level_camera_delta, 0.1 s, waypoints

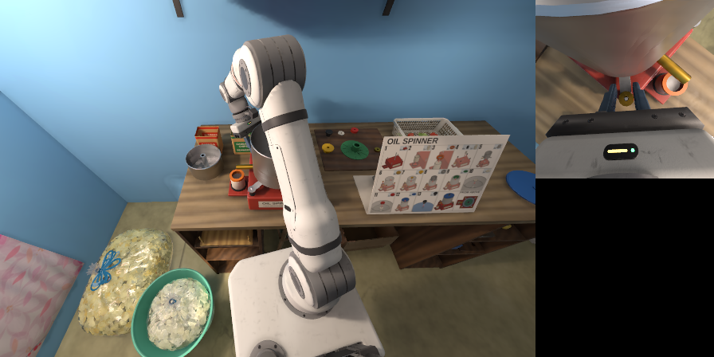R -46 540 560, 34 88 -33, -71 0 -71, 28. Base. Camera 689, 0 80 60, 100 0 0

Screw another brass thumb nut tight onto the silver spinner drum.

R489500510499501500500 B500500500
